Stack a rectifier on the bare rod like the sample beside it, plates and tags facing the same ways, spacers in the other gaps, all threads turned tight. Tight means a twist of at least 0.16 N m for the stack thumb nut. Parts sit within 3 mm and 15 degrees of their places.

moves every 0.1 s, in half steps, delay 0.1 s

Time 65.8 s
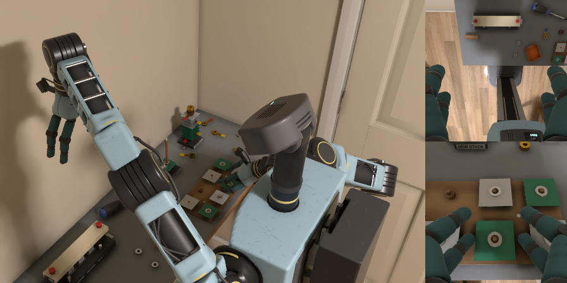C541 R523825579437568538551500586055t519464631i519535631m481535631r481465631e625771525 L431705483500600500551500586112t519566631i519434631m481434631r481566631e472683427

hold
hold
Rm500496500r500504500
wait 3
Rr500503500
Rr500504500
Rr500505500
Rm500499500r500506500
Rm500498500
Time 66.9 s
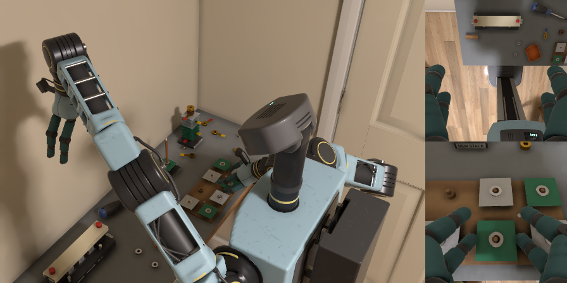C541 R523826579437568537551500586055t519464631i519535631m481532631r481469632e624771525 L431705483500600500551500586112t519566631i519434631m481434631r481566631e472683427

Rm500497500r500506499
Rm500496500r500505499
Rm500495499r500504499
Rr500503499
Rm500493499r500504499
Rm500493499r500506499
Rm500492499r500508499
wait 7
R501488497
R501476497
R496454501
R486436504e496500508
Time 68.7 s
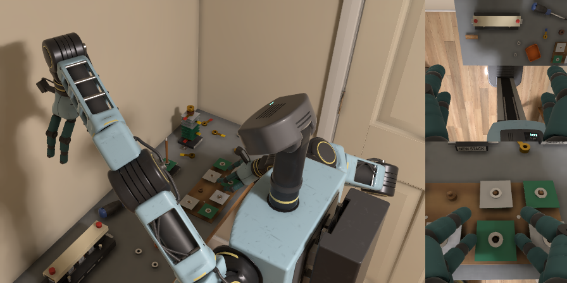C541 R523823579437568538551500586055t519464631i519535631m481530631r481468631e625771525 L431705483500600500551500586112t519566631i519434631m481434631r481566631e472683427

R455412511e472518531
R422396521e447524569
R397384530e425514608
R385382533498502501500e410488632
R381382534e400460639
